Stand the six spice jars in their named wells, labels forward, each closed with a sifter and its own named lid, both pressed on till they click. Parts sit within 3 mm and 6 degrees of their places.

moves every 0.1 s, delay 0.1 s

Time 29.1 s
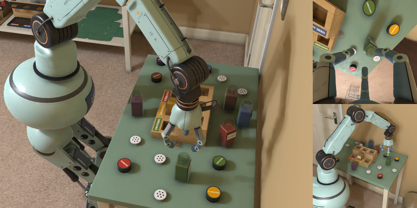C542 R519703424500600501476501403058t500463646i532518647m467519646e467595477

R501503493499503500500
hold
hold
R500511500t500505500i495498500m504498500
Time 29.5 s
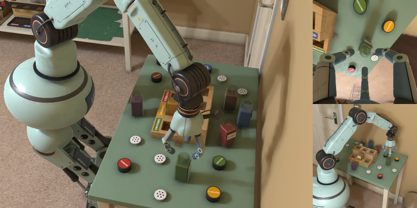C542 R520703422500600500473500404058t500463646i532518647m467519646e467596476

R500520499
R500521499i496498500
R500516499t500505500i496497500m504498500
R500510500i496497500
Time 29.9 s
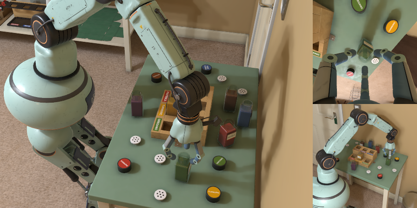C542 R520712422500600500473500404048t500468646i527516647m471517646e469600474

Rt500504500i496497500m504498500
R500501500t500504500i496497500m503498500
Rt500504500i496498500m503498500
Rt500504500i495498500m503498500
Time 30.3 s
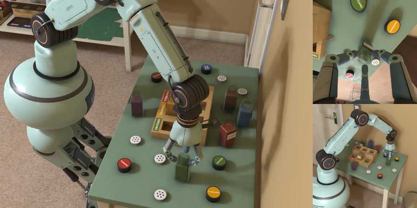C542 R520713422500600500473500404038t500474646i523513647m475514646e470600473

Rt500504500i495498500m503498500
Rt500502500i495497500m503498500
Rt500501500i498499499m501500500
Rt500506498i491495496m508496497
Rt500513495i484490491m515491493
R500497500t500517492i479488488m520488489
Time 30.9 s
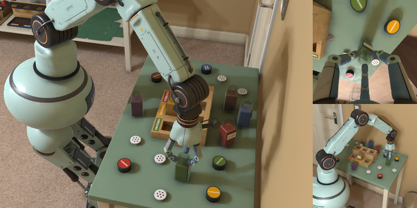C542 R520713422500600500473500404033t500476647i520512647m477513646e470600473

R500493501m519489490
R499485505500497500500t500511495i487492493m513492494
R497480512500492500500t500510496i487492494
R496479518500478500500t500511496i486491493m514491494
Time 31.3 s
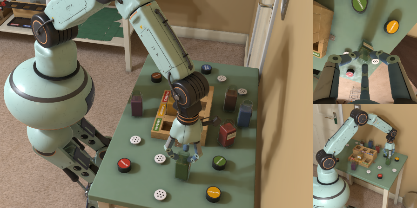C542 R519708423500600500477500403031t500477646i519511646m478513646e468596476

R496482523500464500500t500513495i483491492m516490493
R495484525501455500500t500515493i481490490m518489491
R495485525501452500500t500516493i481489490
R495485526500450500500
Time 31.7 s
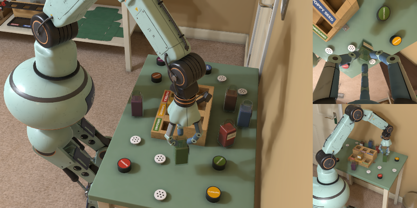C542 R517701433500600500532500405031t500477646i519511646m478513646e463588484

R495485527500449501500m519488490
R495485526501450501500
R496485525501450500500
R495485525501449500500
